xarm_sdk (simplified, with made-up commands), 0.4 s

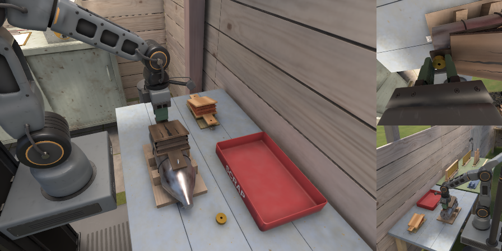R 375 50 165, 0 0 -100, 0 -100 0, 27. Camera 290 -488 564, 24 73 -64, 95 -32 -1
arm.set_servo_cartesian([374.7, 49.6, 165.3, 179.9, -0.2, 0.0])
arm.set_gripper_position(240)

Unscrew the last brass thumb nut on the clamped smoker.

arm.set_servo_cartesian([374.8, 49.9, 169.1, 179.9, -0.3, 0.0])
arm.set_gripper_position(379)
